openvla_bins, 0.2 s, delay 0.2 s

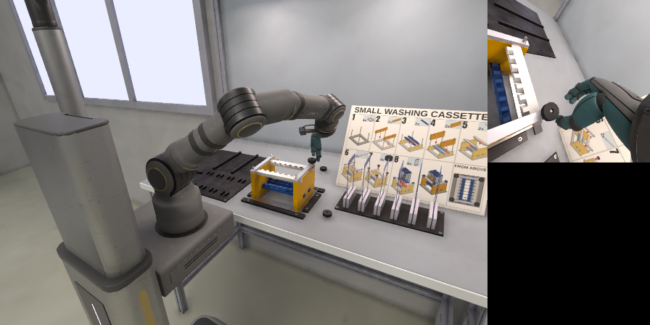R 250 -22 942, 8 91 40, 4 -40 92, 36, tips 12 20 104, 18 68 106, 4 68 105. Base. Camera 502, -8 -91 -40

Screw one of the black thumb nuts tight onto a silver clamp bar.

125 129 127 128 128 128 143 131 128 128 128 128 128 128 128 128 128 128 128
